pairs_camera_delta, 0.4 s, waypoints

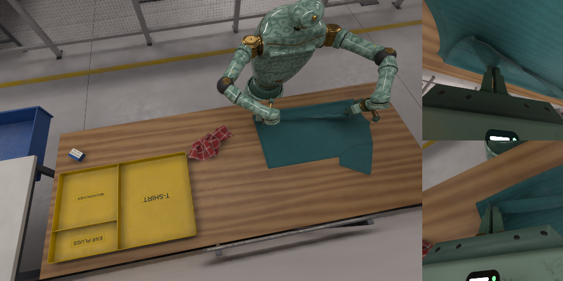R 306 -144 1262, -1 -11 99, 100 -2 0, 4. L 787 -166 1200, -8 11 99, -94 32 -11, 5. Base. Camera 1137, -3 -42 -91

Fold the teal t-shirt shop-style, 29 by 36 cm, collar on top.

R: position x=-4 y=-15 z=-6 rotation rx=-3.4 ry=+1.5 rz=+5.5 grip=-4 | L: position x=-7 y=-45 z=-21 rotation rx=-4.6 ry=-0.6 rz=-6.3 grip=+2 | base forward=+0 left=+0 turn_left=+0.0
